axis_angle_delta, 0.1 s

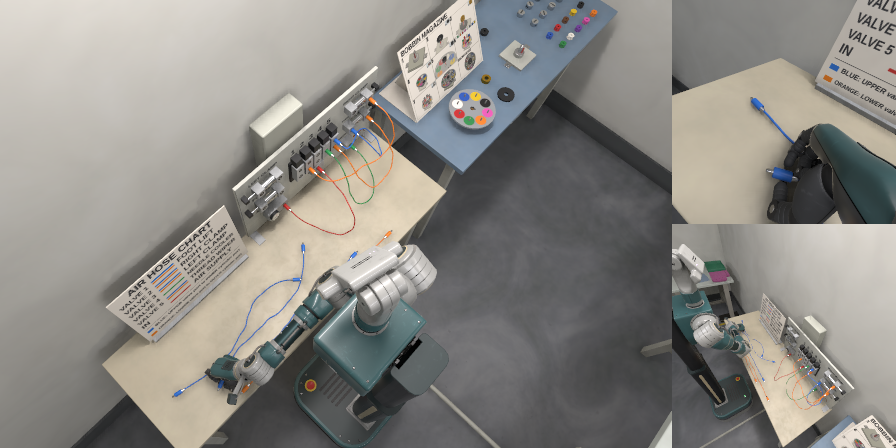R 296 334 -3, -9 33 -94, 97 26 0, 10, tips 18 28 107, 18 64 108, 6 43 73, -10 41 63, -22 39 57. Base. Camera -30 269 1702, 23 -31 -92, -73 -68 4

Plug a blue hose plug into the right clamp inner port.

position: 0.0 0.0 0.1; gripper: 0.9; thumb: 0.0 0.1 0.0; index: 0.0 0.0 0.0; middle: 0.0 0.1 0.1; ring: 0.0 0.0 0.3; little: 0.0 0.0 0.3
base: 0.0 0.0 0.0
